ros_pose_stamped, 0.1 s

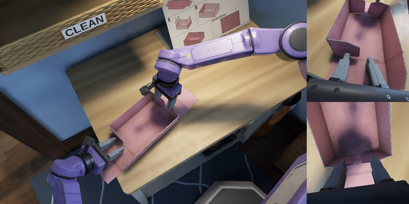R 568 -14 854, 1 11 -99, 100 1 1, 53. L 572 224 815, 2 -82 -57, -100 -2 -1, 38. Base. Camera 262 271 1618, 38 -29 -88, -68 -73 -5
right_pose: {position: {x: 0.5683, y: -0.0143, z: 0.8544}, orientation: {x: -0.701, y: -0.712, z: -0.041, w: 0.034}}
right_gripper: {position: 0.0530}
left_pose: {position: {x: 0.5723, y: 0.2238, z: 0.8146}, orientation: {x: 0.634, y: -0.621, z: 0.332, w: 0.320}}
left_gripper: {position: 0.0377}
base: {forward: 0.0000, left: 0.0000, turn_left: 0.000}

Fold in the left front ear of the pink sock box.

right_pose: {position: {x: 0.5688, y: -0.0142, z: 0.8424}, orientation: {x: -0.700, y: -0.712, z: -0.037, w: 0.037}}
right_gripper: {position: 0.0543}
left_pose: {position: {x: 0.5677, y: 0.2743, z: 0.8116}, orientation: {x: 0.633, y: -0.622, z: 0.328, w: 0.324}}
left_gripper: {position: 0.0000}
